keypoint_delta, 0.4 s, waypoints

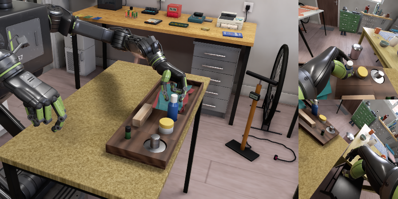R -229 399 575, 0 100 0, 98 0 -19, 35, tips 15 22 124, 24 72 125, 7 72 125, -10 40 66, -21 39 60. L 109 459 848, -3 69 -73, -100 4 8, 18, tips 15 -24 124, 15 -70 126, 6 -44 70, -10 -41 62, -22 -39 55. Base. Camera 574, 3 48 87, 100 -5 0

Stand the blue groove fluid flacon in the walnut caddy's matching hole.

R500500500496500500505500499t500500500i500500500m500500500r500500499l500500500 L500498502491499501510499500t500508500i500492500m500500504r500500503l500500503 B500500500
